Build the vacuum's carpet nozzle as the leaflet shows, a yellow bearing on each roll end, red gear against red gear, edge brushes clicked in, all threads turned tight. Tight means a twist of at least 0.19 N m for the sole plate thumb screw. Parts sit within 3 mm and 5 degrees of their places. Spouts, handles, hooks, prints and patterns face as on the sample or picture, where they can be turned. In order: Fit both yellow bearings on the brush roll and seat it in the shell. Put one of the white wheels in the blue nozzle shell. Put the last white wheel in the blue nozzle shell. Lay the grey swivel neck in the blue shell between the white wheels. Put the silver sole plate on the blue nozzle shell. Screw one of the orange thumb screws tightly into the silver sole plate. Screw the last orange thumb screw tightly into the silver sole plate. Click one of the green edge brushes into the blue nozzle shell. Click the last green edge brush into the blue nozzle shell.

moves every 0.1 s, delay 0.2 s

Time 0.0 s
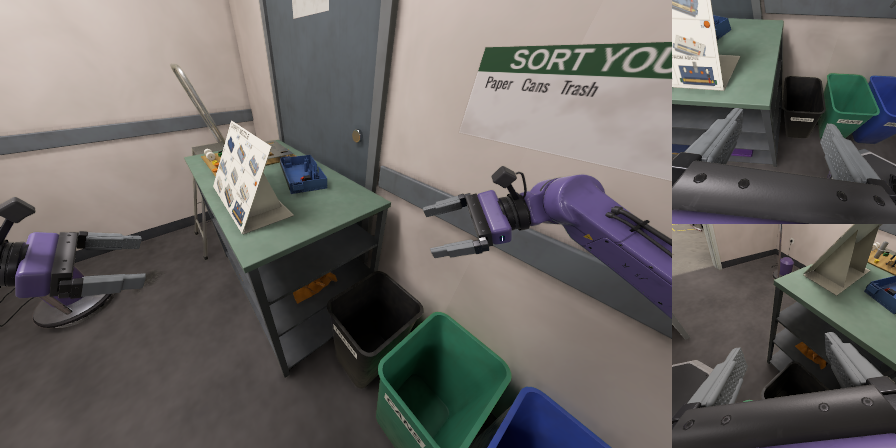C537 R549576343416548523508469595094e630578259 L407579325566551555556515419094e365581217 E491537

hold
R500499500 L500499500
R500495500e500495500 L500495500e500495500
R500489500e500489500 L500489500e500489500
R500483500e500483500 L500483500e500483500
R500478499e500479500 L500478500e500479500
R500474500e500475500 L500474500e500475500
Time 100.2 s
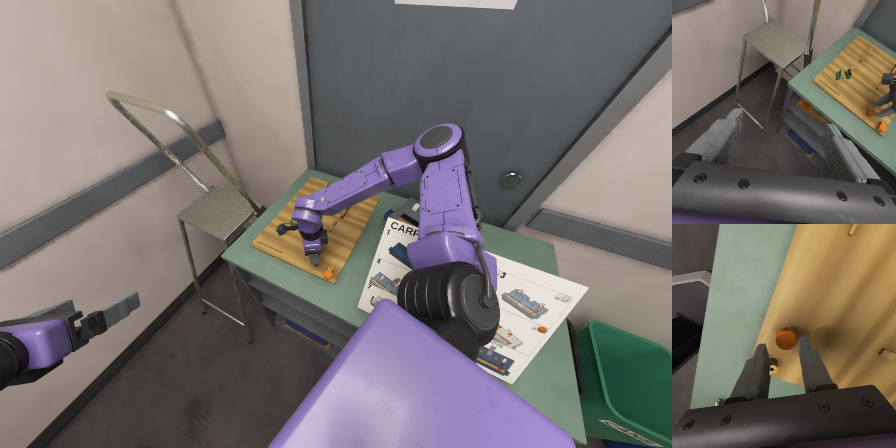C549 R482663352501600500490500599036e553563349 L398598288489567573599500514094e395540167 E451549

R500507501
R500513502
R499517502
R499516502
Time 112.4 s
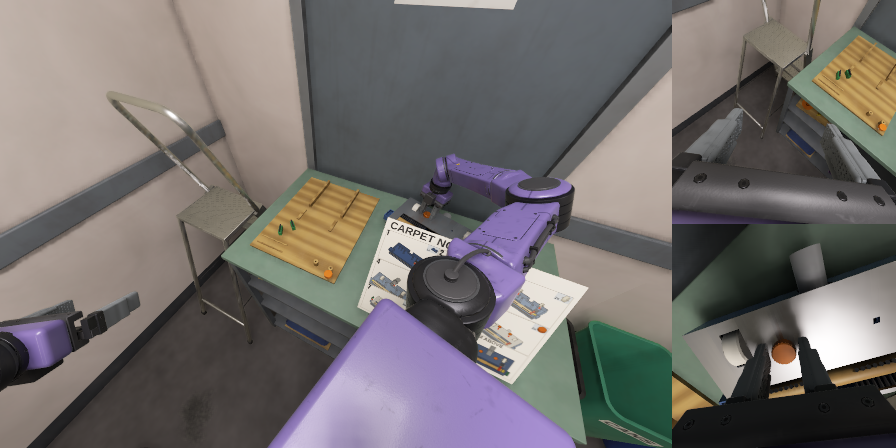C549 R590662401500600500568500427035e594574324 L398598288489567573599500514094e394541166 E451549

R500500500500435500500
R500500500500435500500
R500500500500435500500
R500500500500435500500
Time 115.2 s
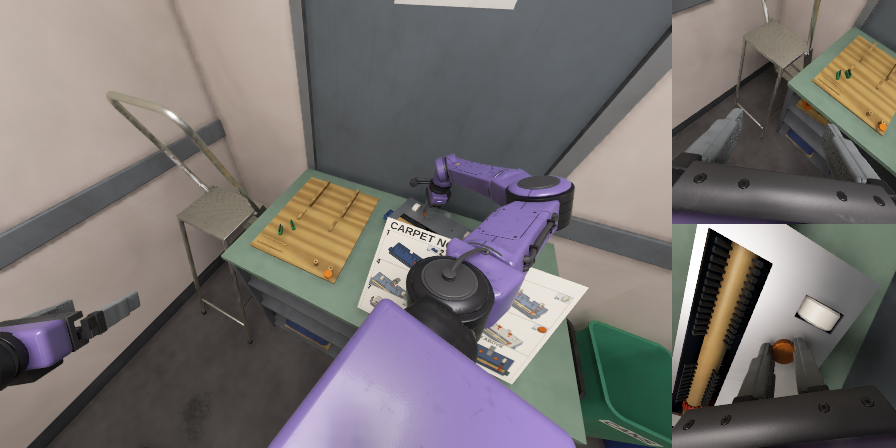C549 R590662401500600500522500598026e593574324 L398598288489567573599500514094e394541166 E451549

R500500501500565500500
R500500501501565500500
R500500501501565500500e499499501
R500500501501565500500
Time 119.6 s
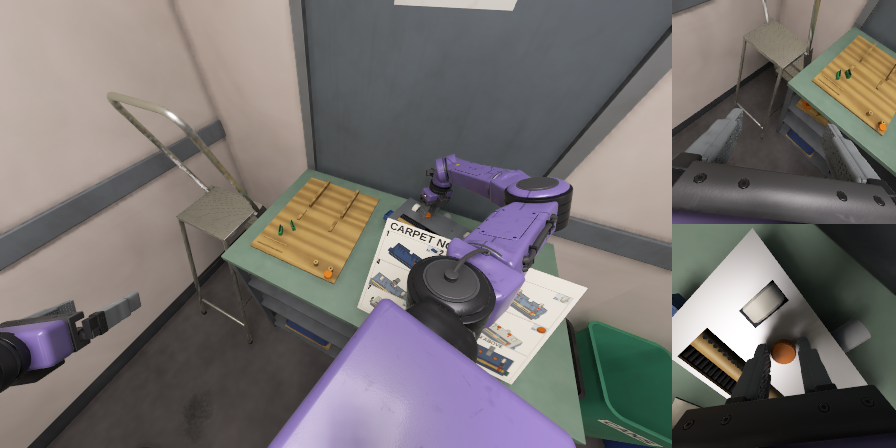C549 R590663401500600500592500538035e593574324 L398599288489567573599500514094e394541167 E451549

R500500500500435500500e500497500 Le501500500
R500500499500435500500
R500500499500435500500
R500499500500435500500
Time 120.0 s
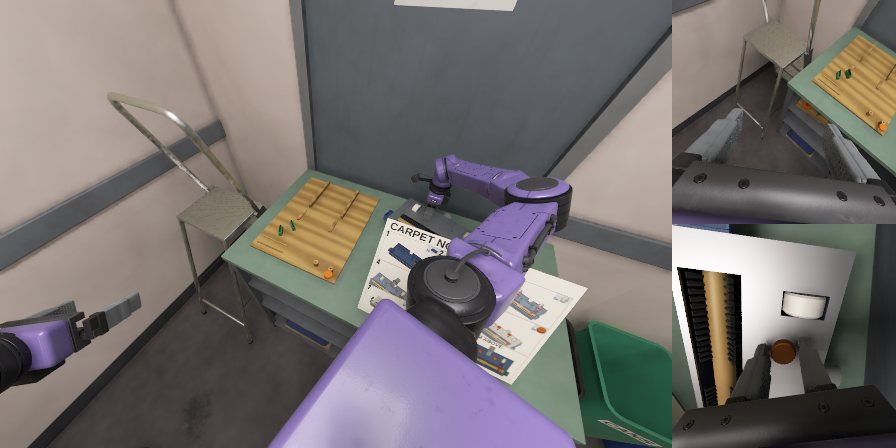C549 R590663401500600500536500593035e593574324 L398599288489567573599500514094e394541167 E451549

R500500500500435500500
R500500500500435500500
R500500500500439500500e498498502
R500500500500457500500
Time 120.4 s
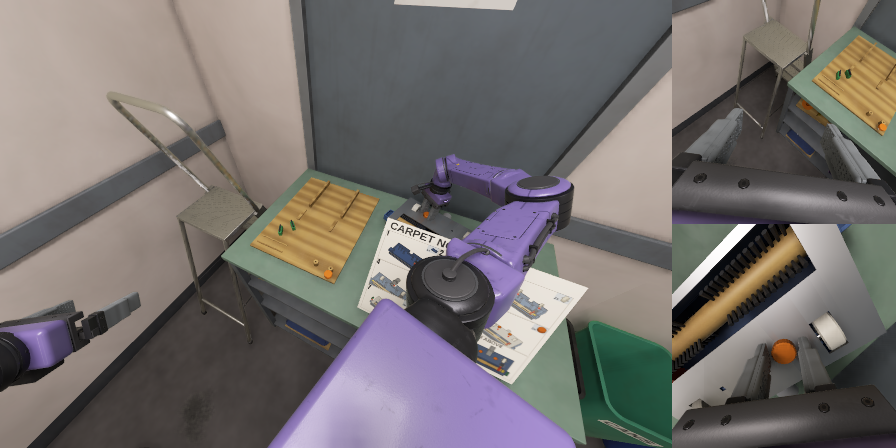C549 R590663401500600500458500591035e593574324 L398598288489567573599500514094e394540167 E451549

hold
hold
hold
hold
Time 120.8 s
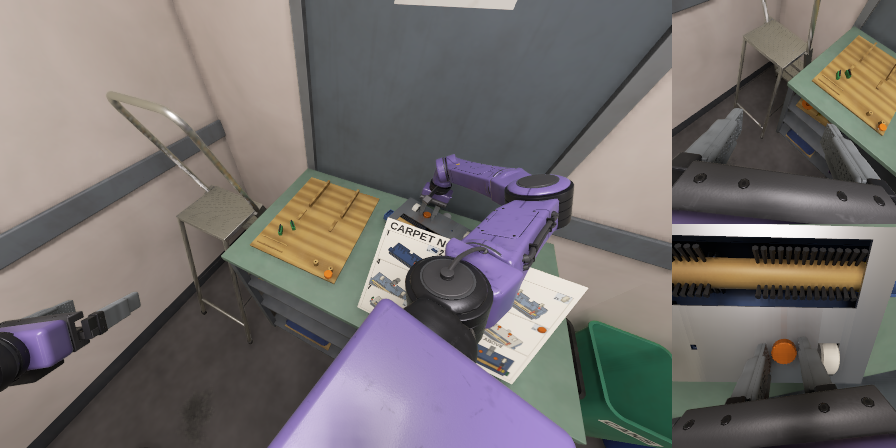C549 R590663401500600501415500553035e593573324 L398598288489567573599500514094e395540167 E451549

R500500500500522500465
R500500500500545500500
R500500500500562500500
R500500500500565500500
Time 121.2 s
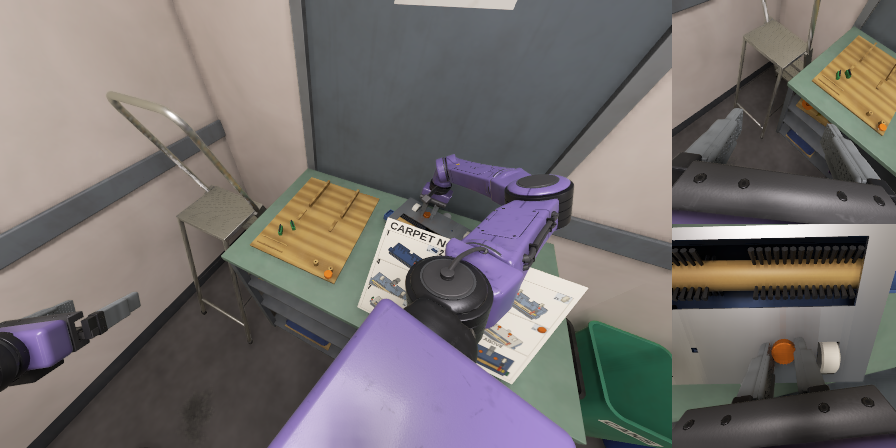C549 R590663401500600500423500564026e593573325 L398598288489567573599500514094e394540167 E451549

R500500500500565500500
R500500500500565500500e499499500
R500500500500565500500
R500500500500565500500
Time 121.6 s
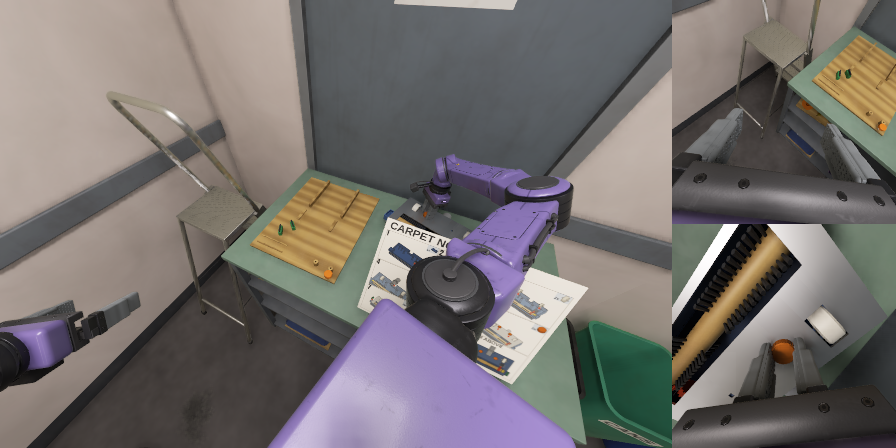C549 R590663401500600500492500600025e593574324 L398598288489567573599500514094e394540167 E451549

R500500500500565500500
R500500500500565500500
R500500500500565500500e500498500 Le501500500
R500500500501565500500
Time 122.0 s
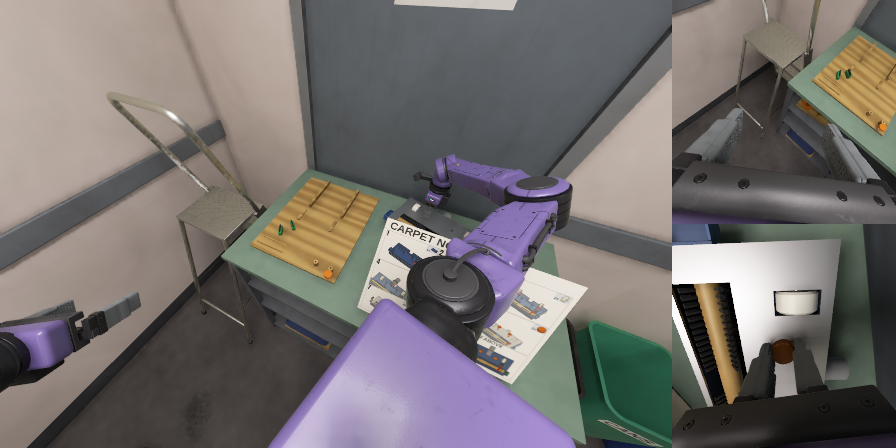C549 R590663401500600500566500575025e593574325 L398599288489567573599500514094e394540167 E451549

R500500500501565500500
R500500500500565500500
R500500500500565500500
R500500500500565500500
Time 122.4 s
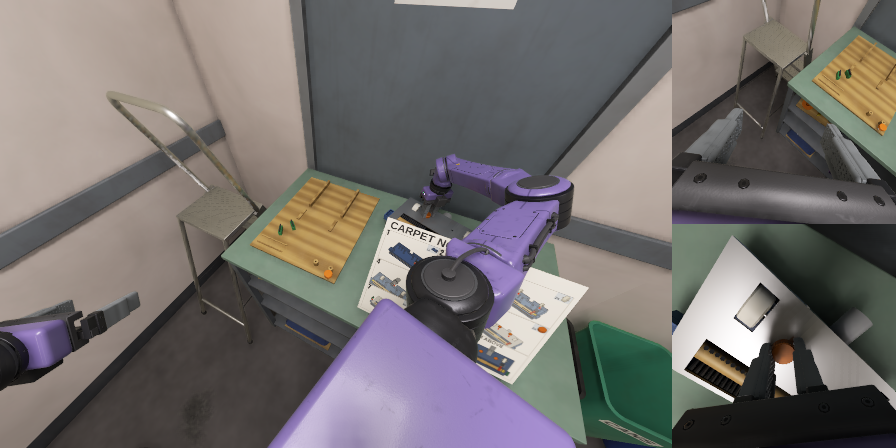C549 R590663401500600500600500504025e593574324 L398598288489567573599500514094e395540167 E451549

R500500501500565500500e499500500
R500500501500565500500
R500500501500565500500
R500500501500565500500
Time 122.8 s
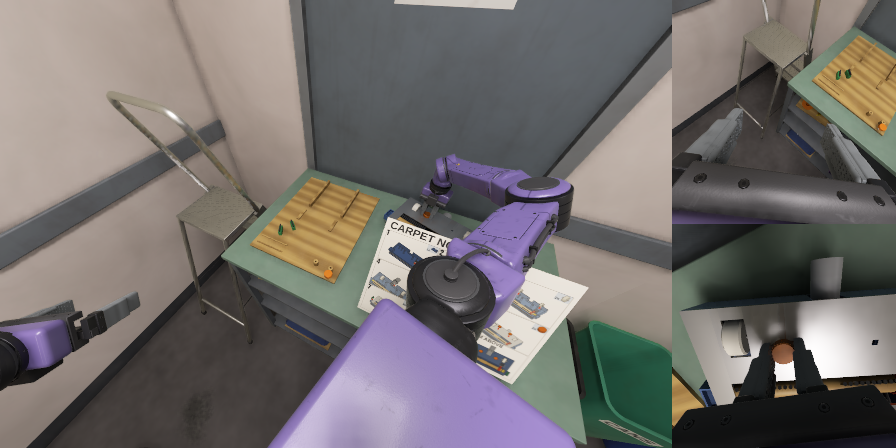C549 R590663401500600500572500431025e594574324 L398598288489567573599500514094e395540167 E451549

R500500501500565500500e499499500
R500500501500565500500 Le498504499
R500500501500565500500
R500500501500565500500
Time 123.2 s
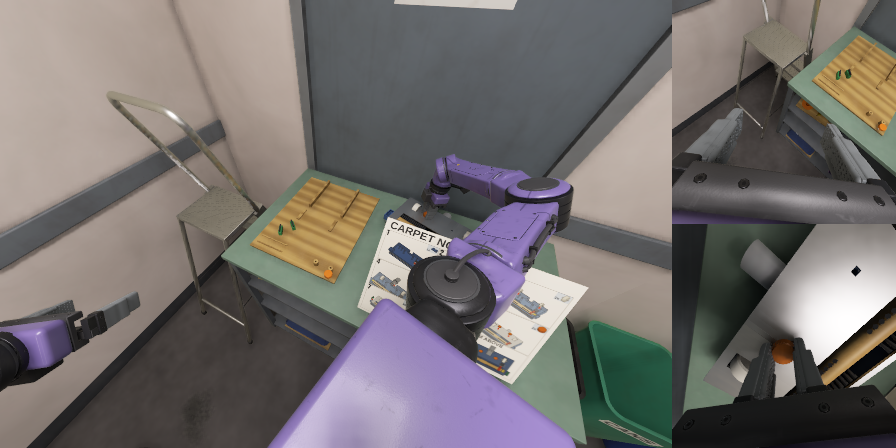C549 R590663401500600500500500400025e594575324 L398598288489567573599500514094e395540167 E451549

R501500500500565500500
R501500500500565500500e499499500
R501500500500565500500
R501500500500562500500
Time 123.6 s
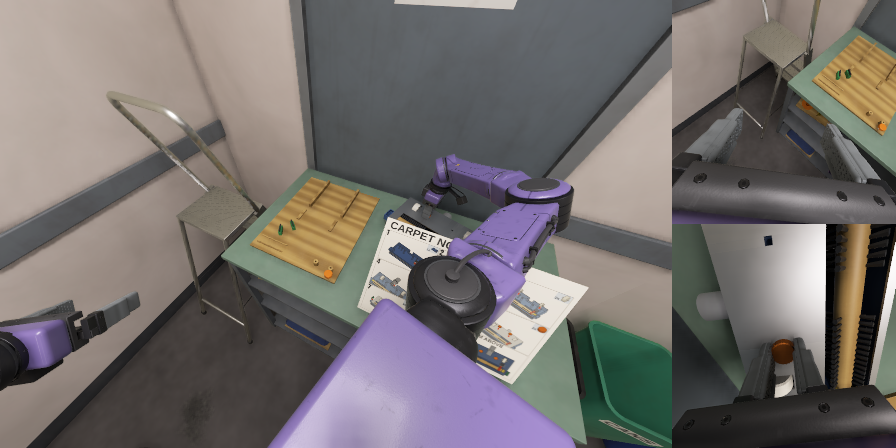C549 R590663401500600500428500431025e594575324 L398598288489567573599500514094e394541166 E451549

R500500500500543500500
R500500500500522500500
hold
hold
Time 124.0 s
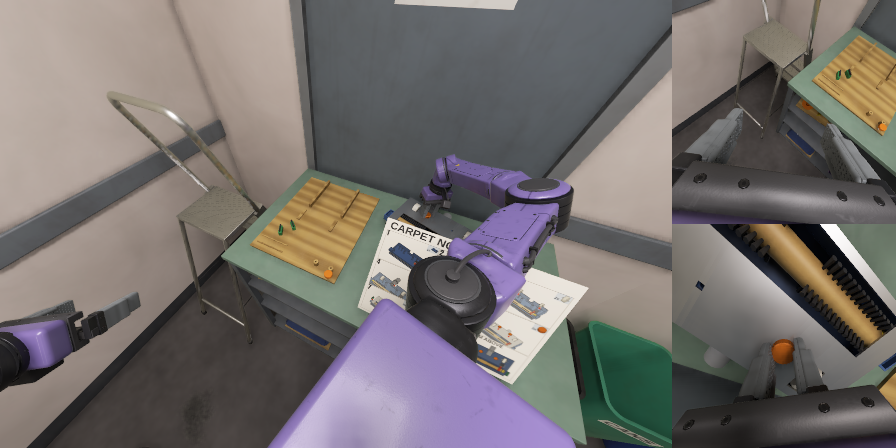C549 R590663401500600500400500490025e594575324 L398598288489567573599500514094e394541166 E451549

hold
R501500500500477500510
R501499500500454500500
R500499500500438500500
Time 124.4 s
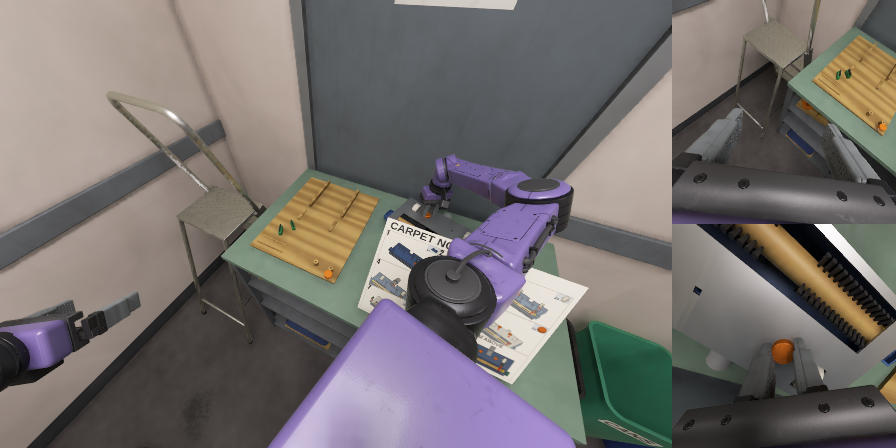C549 R590663401500600500400500492030e594575324 L398598288489567573599500514094e394541166 E451549

R500499500500435500500e499497501
R499500500500435500500
R500500500500435499500
R500500500500435500500
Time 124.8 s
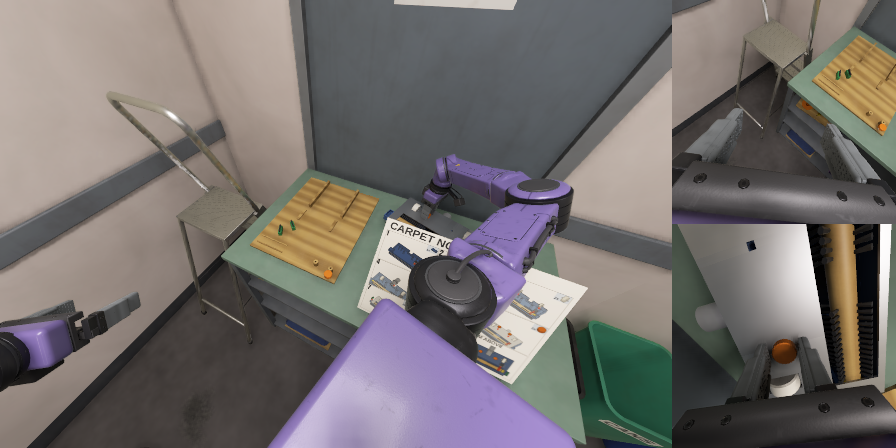C549 R590663401500600500431500428035e594576324 L398599288489567573599500514094e394541166 E451549

R500500500500435500500
R500500499500435500500
R500500499500435500500
R500500500500435500500e500497500 Le501500500
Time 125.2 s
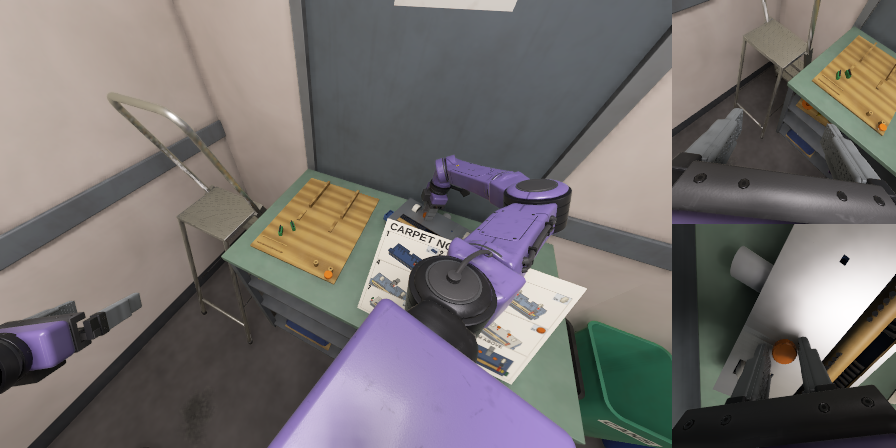C549 R590664401500600500505500400035e593575324 L398599288489567573599500514094e394541167 E451549

R500500500500435500500
R500500500500435500500
R500499500500435500500
R500499500500435500500
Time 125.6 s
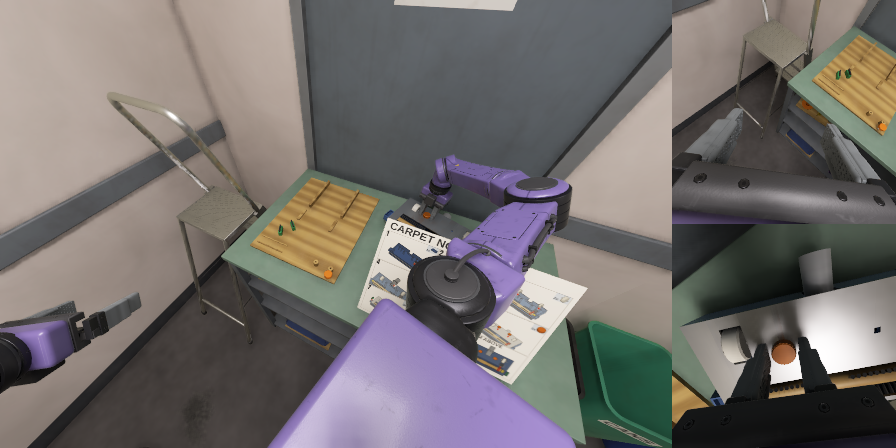C549 R590663401500600500575500434035e593575324 L398599288489567573599500514094e394541167 E451549

R500500500500435500500
R500500500500435500500e499497501 Le501500500
R500500500500435500500
R500500500500435500500
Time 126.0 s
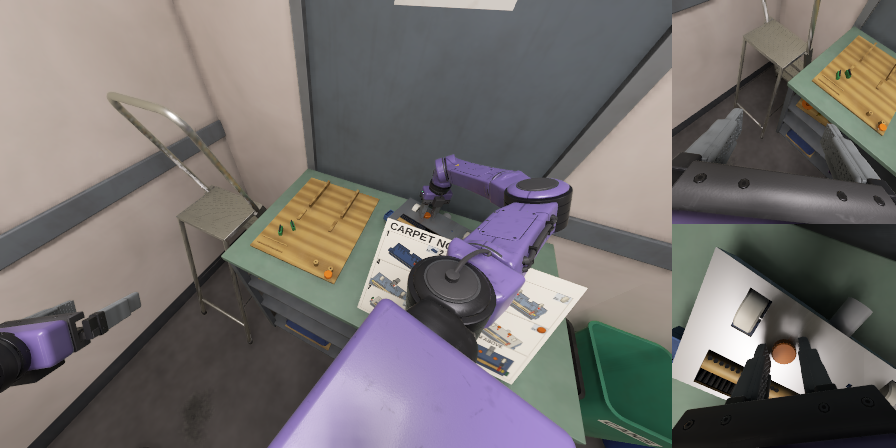C549 R590663401500600500600500509035e593575324 L398599288489567573599500514094e394541167 E451549

R500500500500435500500
R500500500500435500500
R500500499500434500500
R500499500500434500500
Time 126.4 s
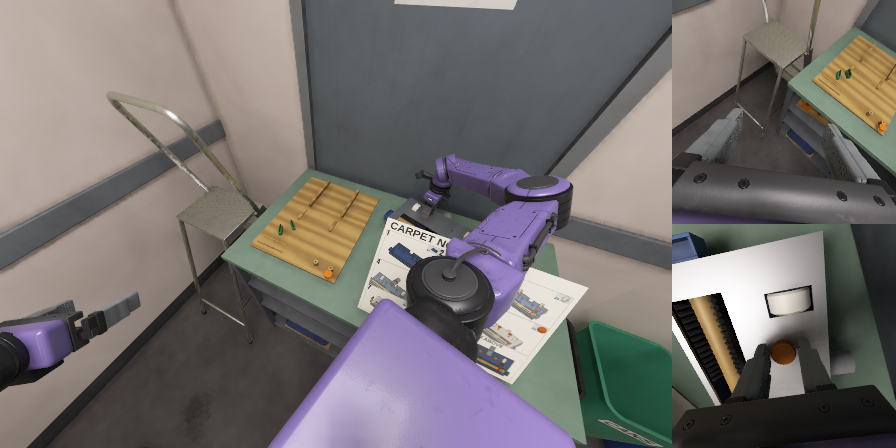C549 R590663401500600500562499578035e593574324 L398598288489567573599500514094e395540167 E451549

R500499500500435500500e499498501
R500500500500435500500
R500500500500435500500
R500500500500435500500
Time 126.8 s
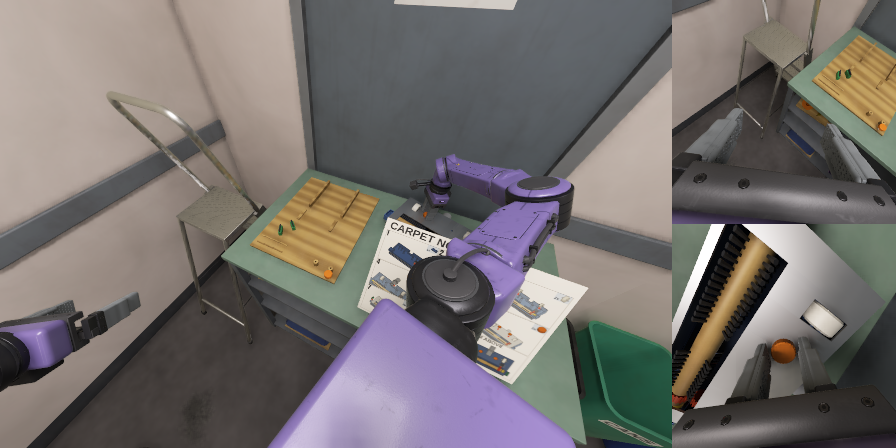C549 R590663401500600501486499599035e593574324 L398598288489567573599500514094e394540167 E451549

R500500500500439500500
R500500499500457500500
hold
hold
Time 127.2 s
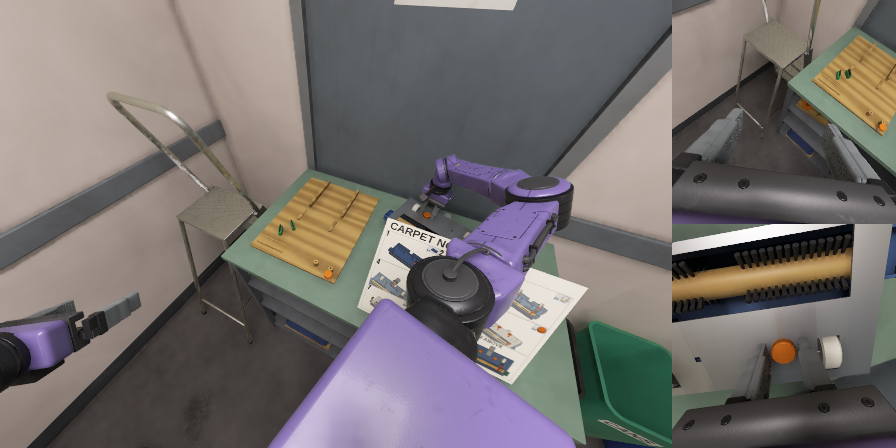C549 R590663401500600501420499561035e593574324 L398599288489567573599500514094e394540167 E451549

hold
hold
R500500500500522500496e497497503
R500500500500545500500
R500500500499562500496
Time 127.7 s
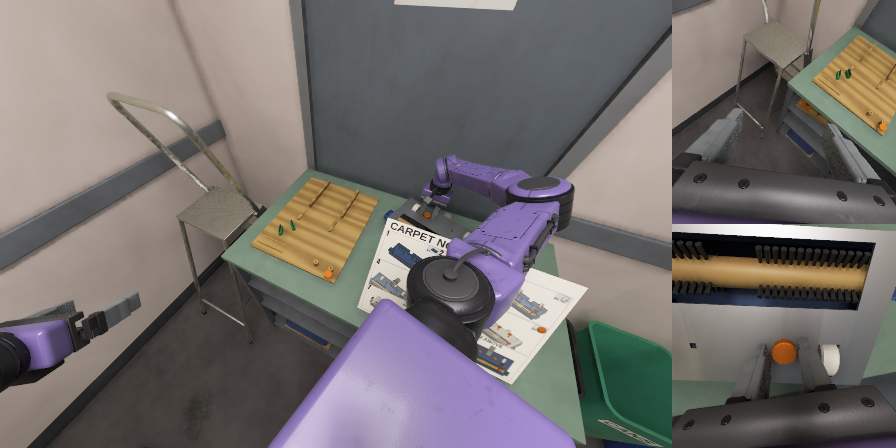C549 R590663401500600501415499552035e594574324 L398599288489567573599500514094e394540167 E451549

R499500500500565500500
R500500500500565500496
R500500500500565500500
R500500500500565500496
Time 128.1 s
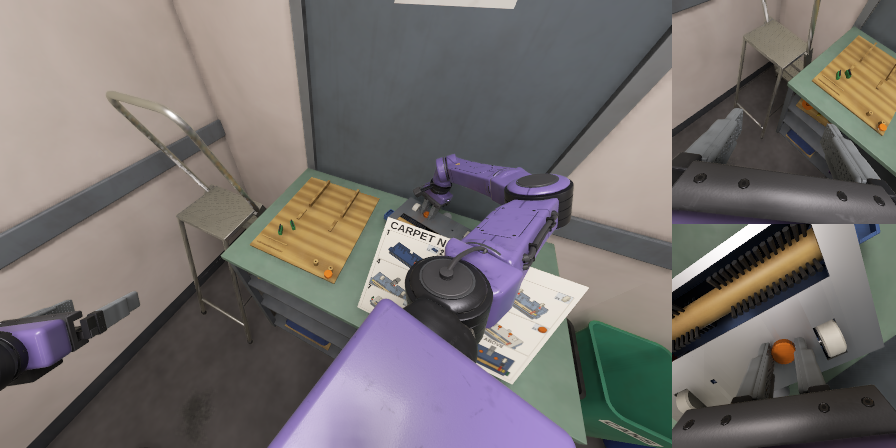C549 R590663401500600500462500592027e593573325 L398598288489567573599500514094e395540166 E451549

R500500500500565500500
R500500500500565500500e499498500
R500501500501565500500
R500501500501565500500
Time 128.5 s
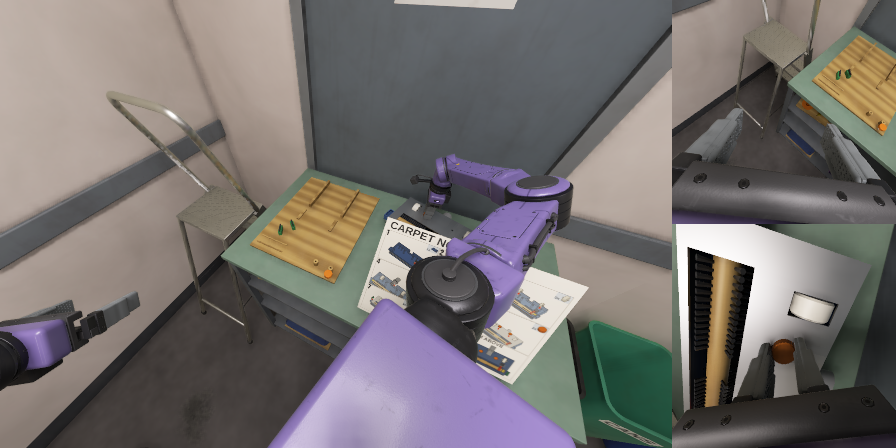C549 R590663401500600500540500591026e593574324 L398598288489567573599500514094e395540167 E451549

R500501501500565500500
R500501501500565500500
R500501501500565500500
R500501501500566500500e499500500
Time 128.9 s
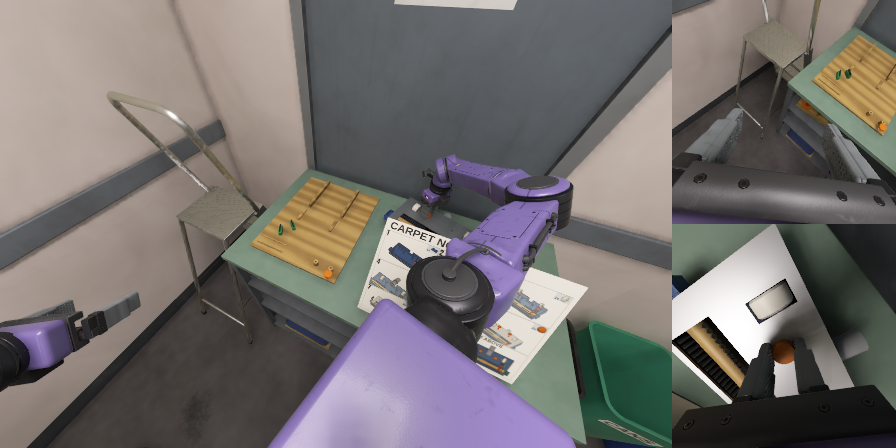C549 R590663401500600500594500534026e593574325 L398598288489567573599500514094e395540167 E451549

R500501501500566500500
R500501501500565500500
R500502501500565500500
R500502501500565500500e499500500
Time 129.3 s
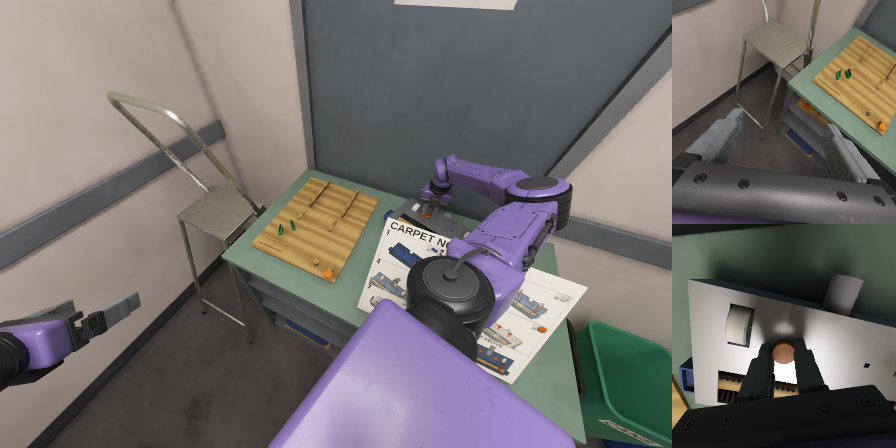C549 R590663401500600500589500455026e593574325 L398598288489567573599500514094e395540167 E451549

R500502500500565500500
R500502500500565500500
R500502500500565500500
R500502500500565500500e499500500
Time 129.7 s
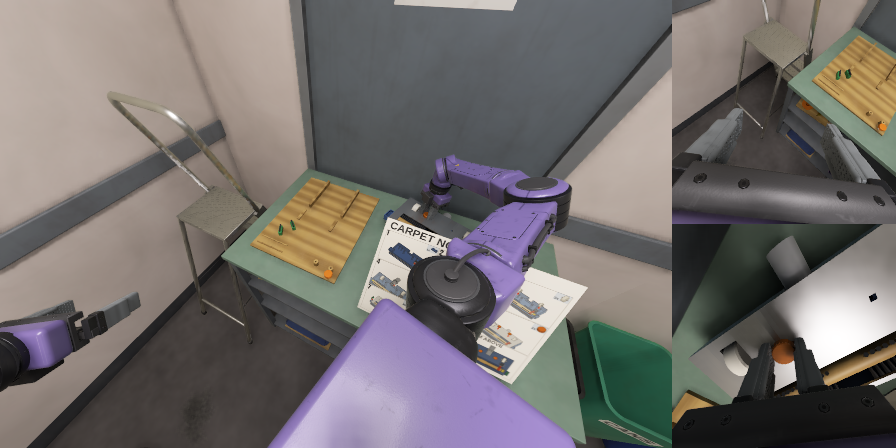C549 R590663401500600500529500404026e593575325 L398598288489567573599500514094e395540167 E451549

R500502500500565500500 Le499503499
R500502500500565500500
R500502500500566500500e500500499
R500503500500566500500
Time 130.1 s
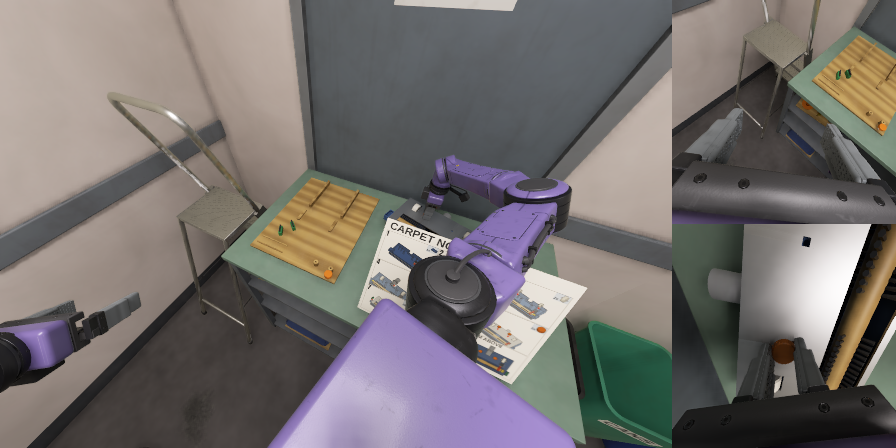C549 R590664401500600500451500413026e593575325 L398599288489567573599500514094e394541167 E451549

R500503500500562500500
R500503500500542500500
R500503500500521500500
hold
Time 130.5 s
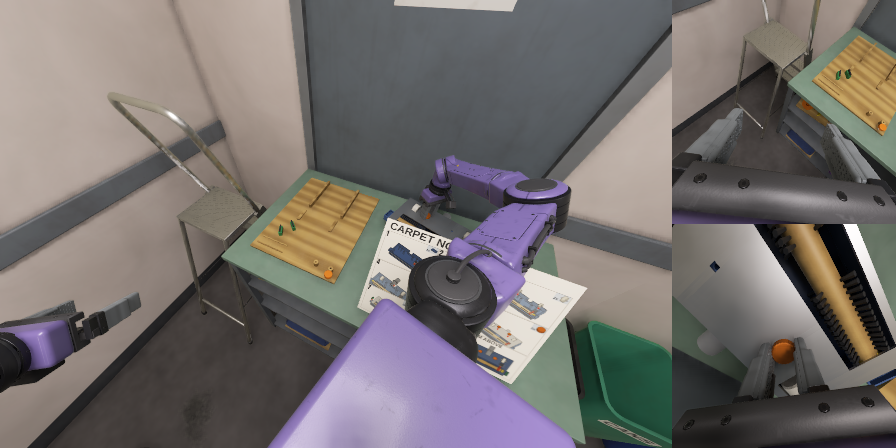C549 R590664402500600500403500475026e593576325 L398599288489567574599500514094e394541167 E451549

hold
hold
R500502500500479500510
R500501500500458500509
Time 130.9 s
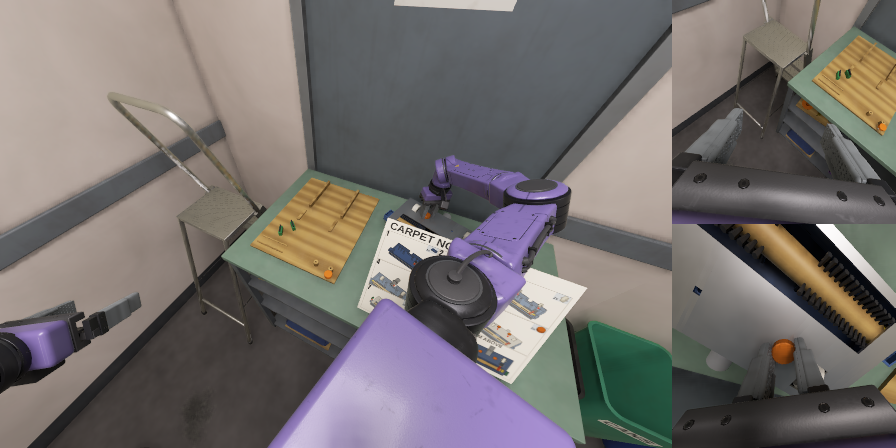C549 R590664402500600500400500493026e593576325 L398599288489567573599500514094e394541167 E451549

R500499500500442500500e500497500 Le501500500
R500498500500439500500
R500498499500439500500
R499499500500440500500
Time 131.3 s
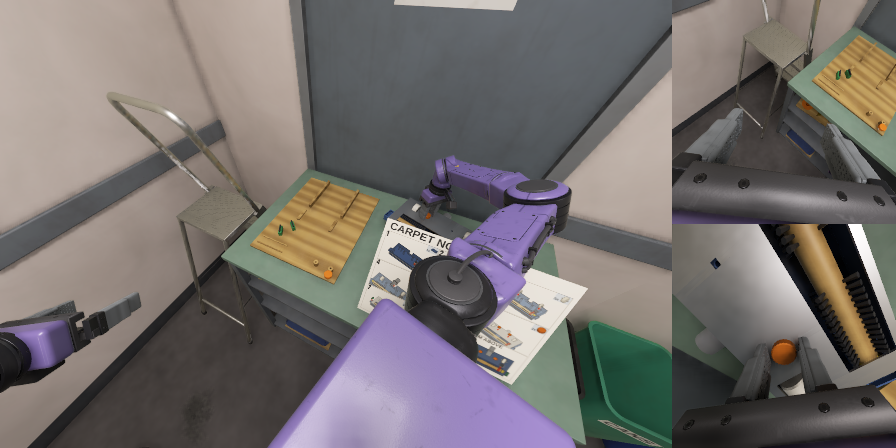C549 R590664401500600500411500455035e593575324 L398599288489567573599500514094e394541166 E451549

R500499500500440500500
R500500500500440500500
R501500500500439500500e500497501 Le500501500
R500500499500439500500
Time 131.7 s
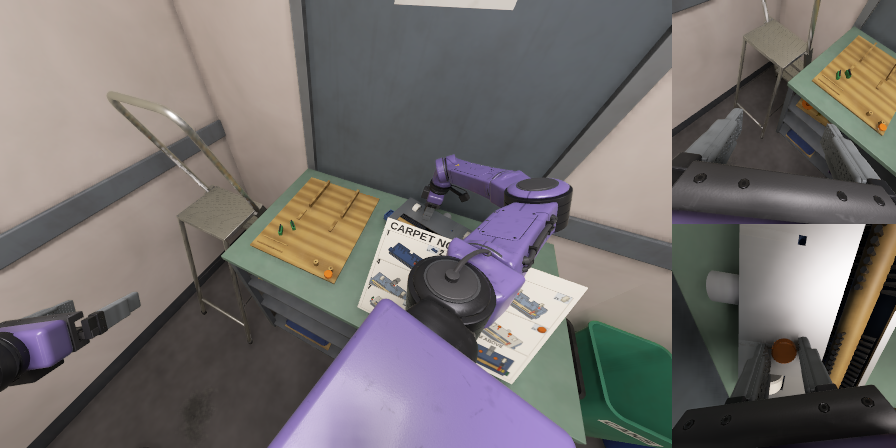C549 R590663401500600500466500406035e593575324 L398598288489567573599500514094e394541167 E451549

R500500499500439500500
R499500500500440500500
R500500500501440500500
R500500500501440500500
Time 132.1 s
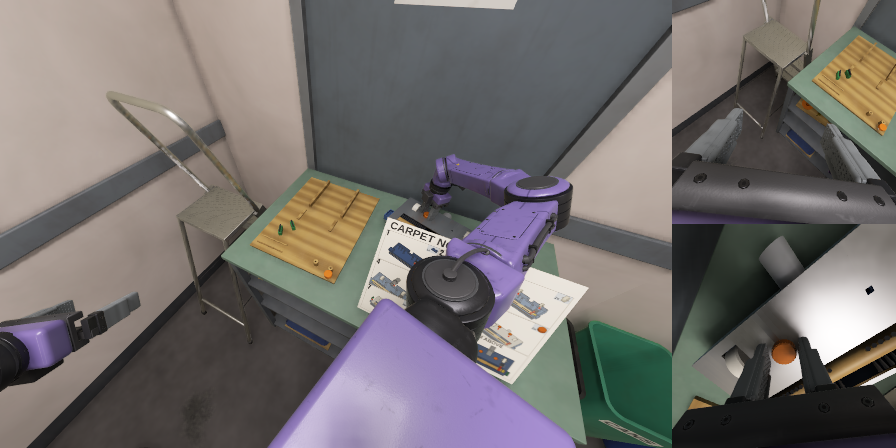C549 R590663401500600500540500408035e593574324 L398598288489567573599500514094e394541167 E451549

R501500500500439500500
R500500500500439500500e497497502
R500500500500439500500
R500500500500443500500
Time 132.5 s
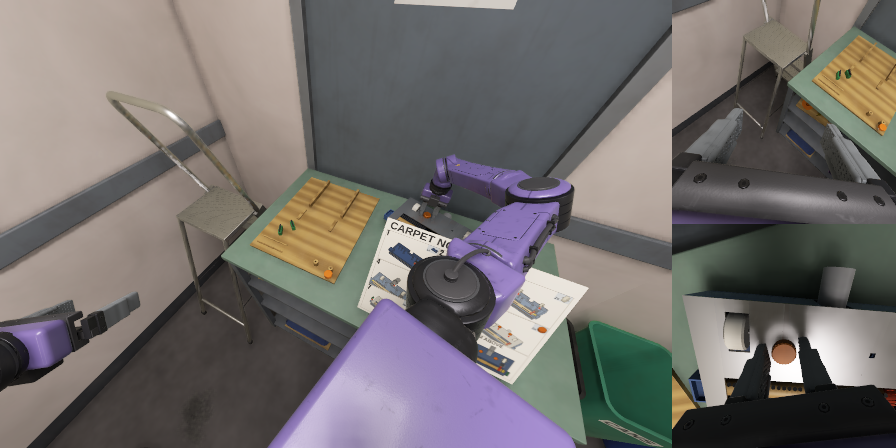C549 R590663401500600500591500460035e593574324 L398598288489567573599500514094e394541166 E451549

R499499500500461500500
R500499500500481500500
hold
R500500500
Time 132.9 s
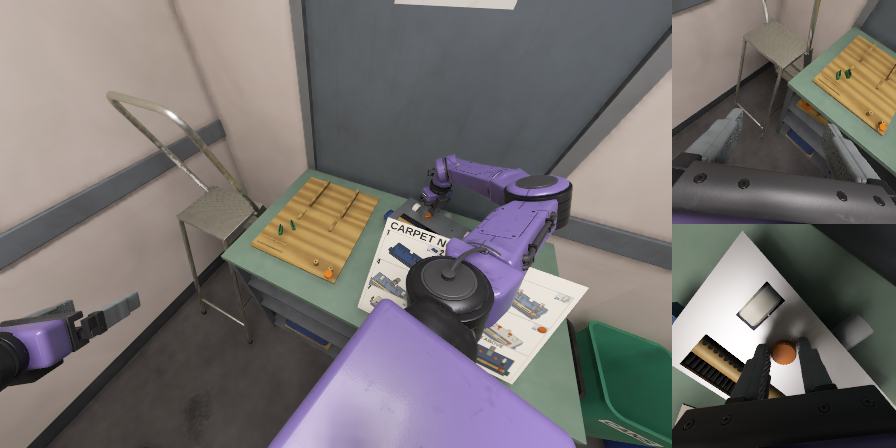C549 R590663401500600500596500527035e593574325 L398598288489567573599500514094e394541166 E451549

hold
R500500500500503500496
R500500499500520500500
R500500499500539500496
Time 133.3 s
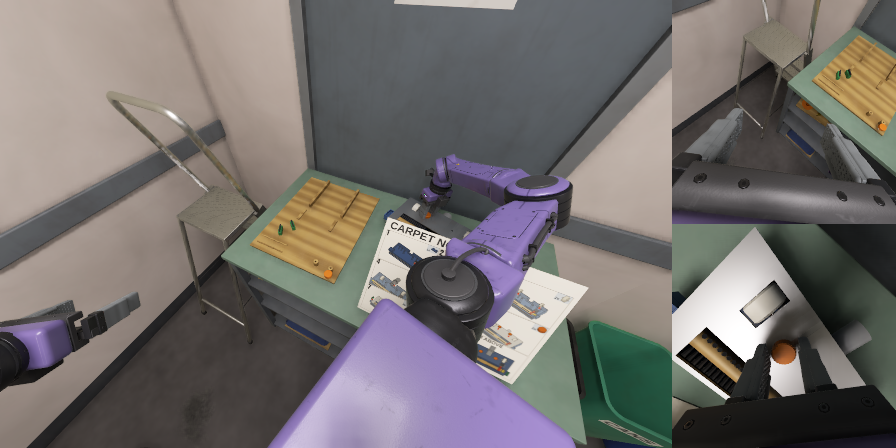C549 R590663401500600500595500531035e593574325 L398598288489567573599500514094e394541167 E451549

R500500499500553500500
R500500499500557500496
R500501499500558500500e500500499
R500501499500558500496
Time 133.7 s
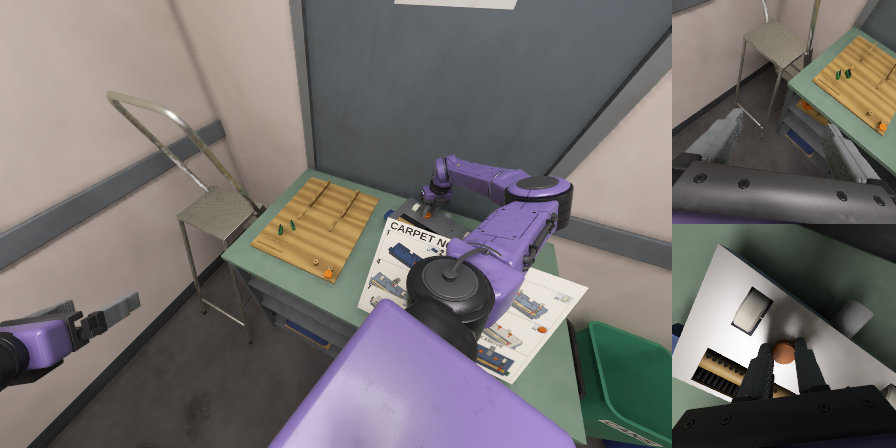C549 R590663401500600500600500493028e593574324 L398598288489567573599500514094e394541166 E451549

R500501499500558500500
R500502499500557500500
R500502499500557500506e499500501
R500502499500558500500
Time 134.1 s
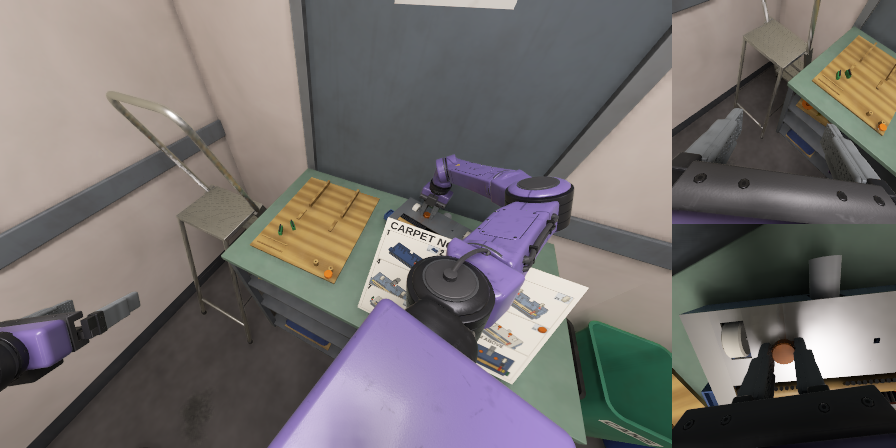C549 R590663401500600500570500429026e594574324 L398598288489567573599500514094e394541166 E451549

R500502499500558500500
R500503499500555500500
R500503499500538500500
hold
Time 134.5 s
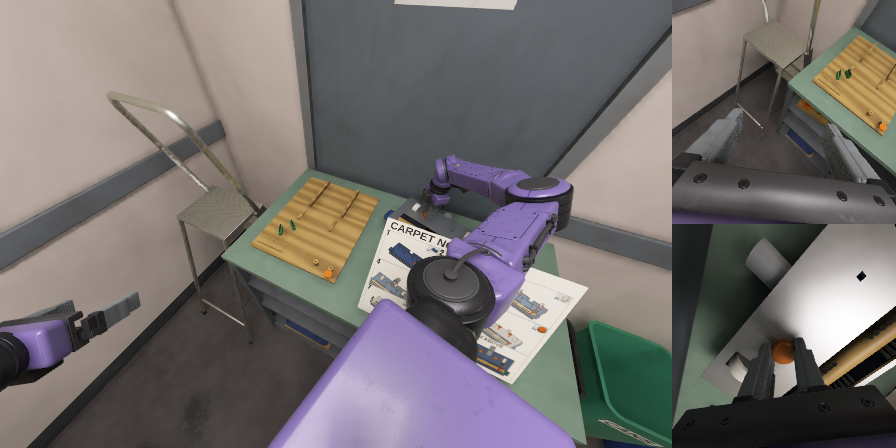C549 R590663401500600500507500400026e594574324 L398598288489567573599500514094e394541167 E451549

hold
hold
R500503499500518500500
R500503499500537500500e498499501
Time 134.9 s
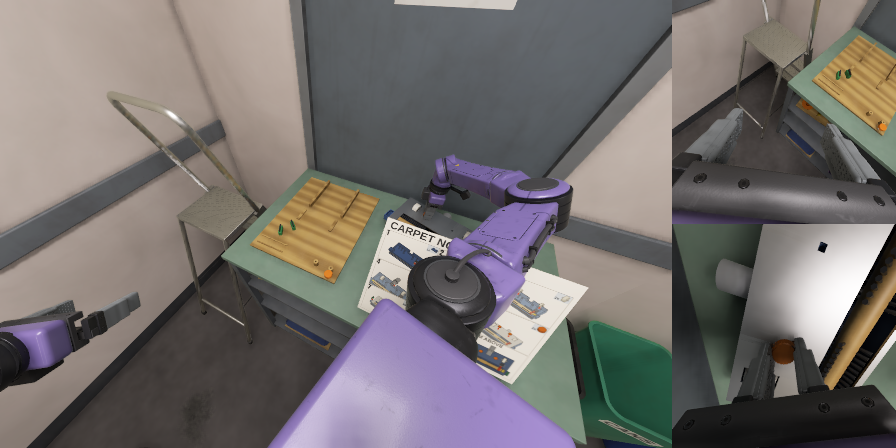C549 R590663401500600500473500404026e594575324 L398598288489567573599500514094e394541167 E451549

R500503499500550501500
R500503499500553500500
R500503499500553500500
R500502499500551500500
